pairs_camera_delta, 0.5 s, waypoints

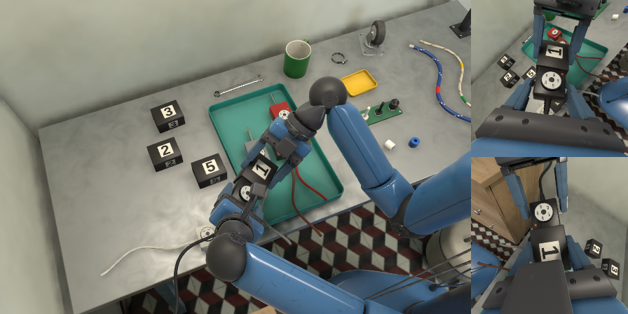R 53 34 906, -59 71 38, -79 -61 -10, 65. L 13 93 866, 11 -30 95, 79 61 10, 68. Camera 1033, 0 -48 -88

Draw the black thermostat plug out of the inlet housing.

R: position x=+0 y=-1 z=-1 rotation rx=-0.2 ry=-0.2 rz=+0.1 grip=-10 | L: position x=+0 y=+1 z=+0 rotation rx=+0.0 ry=+0.1 rz=+0.0 grip=-23
